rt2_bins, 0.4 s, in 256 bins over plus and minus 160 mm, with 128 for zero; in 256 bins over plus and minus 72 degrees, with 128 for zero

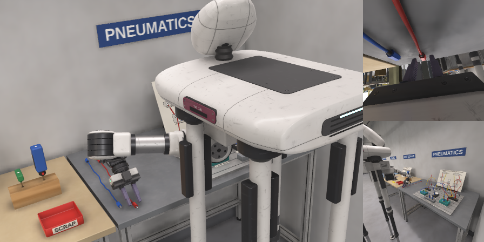R 497 204 23, -70 0 -71, 0 -100 0, 31. Base. Camera -717 676 892, 79 -47 -39, -53 -85 -6

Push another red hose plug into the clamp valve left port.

0 128 128 123 128 128 128 254 128 128 128
